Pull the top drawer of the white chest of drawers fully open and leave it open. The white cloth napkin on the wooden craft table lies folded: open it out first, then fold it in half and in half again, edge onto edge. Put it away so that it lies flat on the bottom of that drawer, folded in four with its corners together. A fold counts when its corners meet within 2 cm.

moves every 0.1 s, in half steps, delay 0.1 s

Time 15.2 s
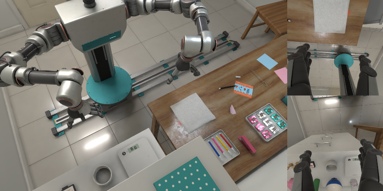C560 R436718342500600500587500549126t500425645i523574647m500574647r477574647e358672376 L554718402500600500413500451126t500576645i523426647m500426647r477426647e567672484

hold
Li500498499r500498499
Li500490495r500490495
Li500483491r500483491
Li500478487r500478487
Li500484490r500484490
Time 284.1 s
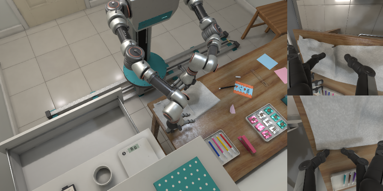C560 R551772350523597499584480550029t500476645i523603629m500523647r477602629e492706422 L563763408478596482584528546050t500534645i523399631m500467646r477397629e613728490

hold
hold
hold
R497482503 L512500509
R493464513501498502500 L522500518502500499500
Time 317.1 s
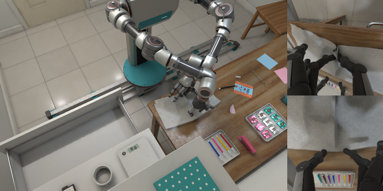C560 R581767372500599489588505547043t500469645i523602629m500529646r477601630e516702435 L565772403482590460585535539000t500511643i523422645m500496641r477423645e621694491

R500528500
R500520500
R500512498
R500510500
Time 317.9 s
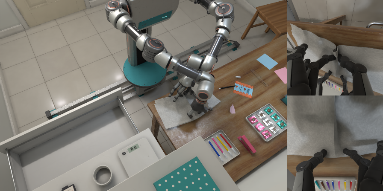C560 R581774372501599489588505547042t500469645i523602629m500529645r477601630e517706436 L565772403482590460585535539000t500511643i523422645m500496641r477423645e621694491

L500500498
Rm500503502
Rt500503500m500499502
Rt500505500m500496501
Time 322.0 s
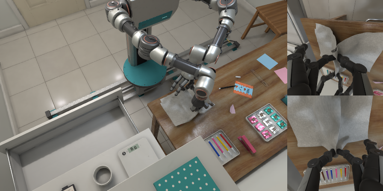C560 R580753373513599501587488549000t500494645i523580644m500510646r477582644e511694432 L564751404482590460585534539000t500511643i523422645m500496641r477423645e621681494

R483408518510502492500t500530480i500499501m500457469r500499500e467446490 L492410525505504497500
R480412522512504495500t500533477i500501500m500454464r500501499e468446496 L493414527504508493500
R472420528511512499500t500535474m500451459r500501499e455450489 L494428532502514490500
R467432533512520501500i500501499r500499500e443454488 L495444536503522486500
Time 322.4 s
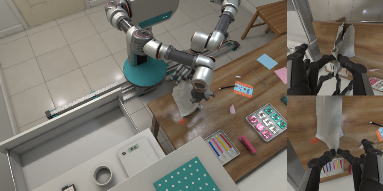C560 R577733377519598509586479546000t500494645i523576646m500510646r477579645e502683429 L563731409483591463588531537000t500511643i523422645m500496641r477423645e621670498

R465458533511526505500e443464490 L497466536502526484500
R466480529511530507500e449474491 L498484533498528483500
R469494527511532507500t500533476m500453462r500499500e452480492 L501494529498528483500
R469496527508530508500t500534476m500452462 L501496529500526484500
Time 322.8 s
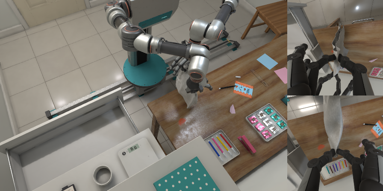C560 R570723384518598512594479528000t500494645i523577645m500510646r477578645e490674426 L562723417487593466596520520000t500511643i523422645m500496641r477423645e621664502

R467496527508530508500t500530480i500498501m500457469r500498501 L501496529500526484500
R467494527508530508500t500525485i500495502m500464477r500495502 L501496531498528485500
R469494527508530508500t500519489m500471484 L499496531498528485500
R470494528508532508500t500518490i500499501m500472485r500499501 L501494529498528483500
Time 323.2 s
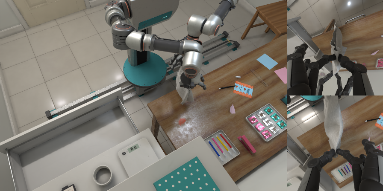C560 R562722390516598514599484504000t500494645i523576646m500510646r477576646e480670425 L562722423492594467600508499000t500511643i523422645m500497641r477423645e623661505

R469494527508532508500i500502499r500502499e466478504 L501494529499528485500
R469496527509530506500i500503499r500503499e466478504 L500496527501528488500
R468496531509530506500e460480504 L500498525500530490500
R467498533509532506500i500502499r500502499e455482505 L501498521501532494500
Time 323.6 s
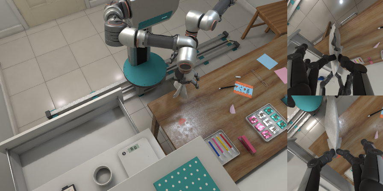C560 R556721396514598516597490480000t500493645i523575646m500510646r477575646e471666426 L562721430495594467597497478000t500511643i523422645m500497641r477423645e624659507

R469498535507532504500t500520489m500470484e453482507 L502500519503532497500
R470498538506532501500t500519490m500472485e449484508 L500500516502532499500
R470498540504532501500e448482512 L500500516504532499500
R467500541504532501500e447482514 L500500516504532501500
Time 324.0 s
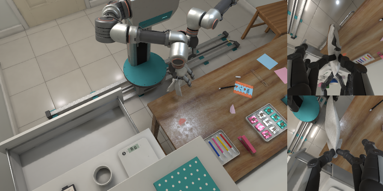C560 R548720404515597517590494456000t500493645i523577645m500510646r477577645e461662427 L562720434490595470589495455000t500511643i523422645m500497641r477423645e628661509

R467500541506532501500e449482514 L499500514504530501500
R470500540506532499500 L501500513504530501500
R470500540504532499500 L501500515504532501500
R470500540504532501500 L499500514504532501500
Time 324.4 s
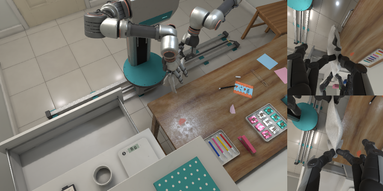C560 R542720413519597516576496435000t500493645i523577645m500510646r477577645e449658430 L562720438483596476576497435000t500511643i523422645m500497641r477423645e632665509

R472500538506528501500 L499500514504528499500
R475498535504526501500e467486519 L499500512504524499500
R478500530504524501500e470484519 L500500510504522501500
R482500524504520501500 L500500508502520500500
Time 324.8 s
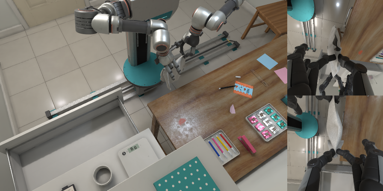C560 R535720421522597514560498420000t500493645i523577645m500510646r477577645e440655434 L562720441479596483560499420000t500511643i523422645m500497641r477423645e634668509

R485500519502514500500 L501500506502514500500
R488500514502510500500 L501500504502510500500
R494500509502506500500 L500500502500506500500
hold
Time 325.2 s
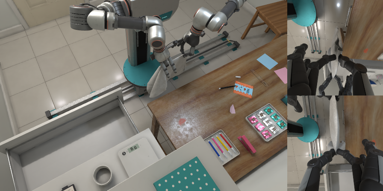C560 R532720425523596513550500414000t500493645i523577645m500510646r477577645e435654436 L562720442477596486551500414000t500511643i523422645m500497641r477423645e634670509

hold
hold
hold
hold
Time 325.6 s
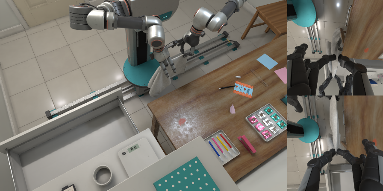C560 R532720426523596513549500413000t500493645i523577645m500510646r477577645e435653436 L562720442476596487549500413000t500511643i523422645m500497641r477423645e634670509

hold
hold
hold
hold
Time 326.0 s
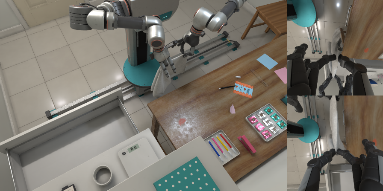C560 R532720426523596513549500413000t500493645i523577645m500510646r477577645e435654436 L562720442476596487549500413000t500511643i523422645m500497641r477423645e634670509

hold
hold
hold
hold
